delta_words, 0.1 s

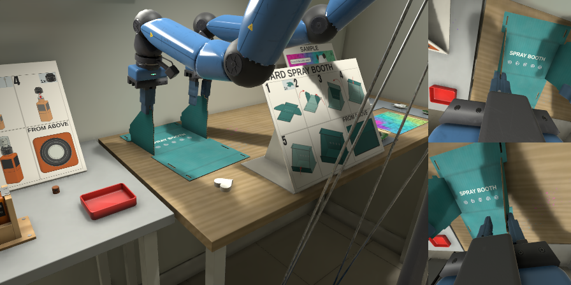R -43 280 992, -9 99 -8, 74 12 66, 36. L -182 272 874, -11 99 11, 75 1 66, 2. Base. Camera 410, 1 39 92, 100 -2 0

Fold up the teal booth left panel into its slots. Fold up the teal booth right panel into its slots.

R left 2 away 4 tipaway 0 close 4 L right 6 down 1 near 7 tipaway 3 tipleft 2 close 2 B500500500
